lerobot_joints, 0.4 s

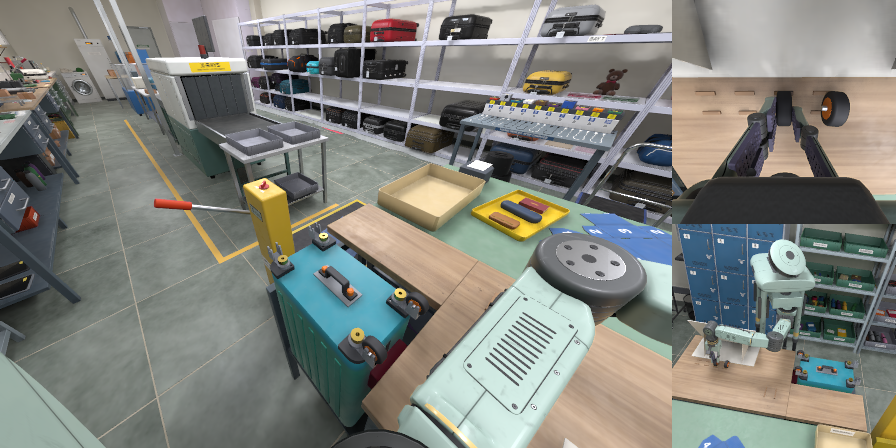R joints 20 104 85 93 -104 -94 88, 422 -493 55, 0 0 -100, 38 92 0, 19. Torso joints 618. Base. Head 26 37. Camera 234 38 502, 72 35 -60, 44 -90 0
{"j1.pos": 20.3, "j2.pos": 103.8, "j3.pos": 84.8, "j4.pos": 93.3, "j5.pos": -104.3, "j6.pos": -94.4, "j7.pos": 87.6, "grip.pos": 16, "t1.pos": 618.0, "forward.pos": 0.0, "left.pos": 0.0, "turn_left.pos": 0.0, "pan.pos": 25.9, "tilt.pos": 37.1}

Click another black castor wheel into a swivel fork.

{"j1.pos": 18.8, "j2.pos": 108.0, "j3.pos": 81.6, "j4.pos": 91.9, "j5.pos": -108.6, "j6.pos": -97.5, "j7.pos": 87.7, "grip.pos": 8, "t1.pos": 618.3, "forward.pos": -0.2, "left.pos": -0.1, "turn_left.pos": 0.0, "pan.pos": 25.7, "tilt.pos": 37.1}
